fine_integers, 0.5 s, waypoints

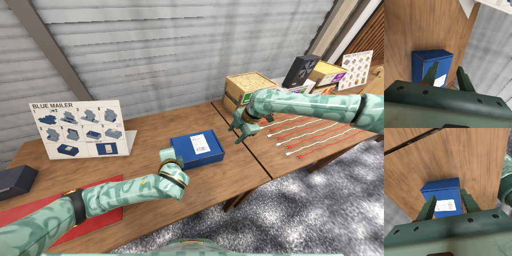R 513 -193 179, 13 21 -97, -94 -28 -18, 60. L 413 94 168, 76 21 -62, 60 17 78, 44. Base. Head 0 46. Camera 131 -1 621, 69 0 -72, 0 -100 0
51301,-19266,17937,-23324,17193,301,5961,41341,9407,16755,14666,19395,9308,4424,0,0,0,12,8021

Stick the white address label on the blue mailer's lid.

51256,-20214,18111,-23353,17203,267,5961,41344,9447,16740,14654,19375,9325,4424,16,47,-5,6,8024
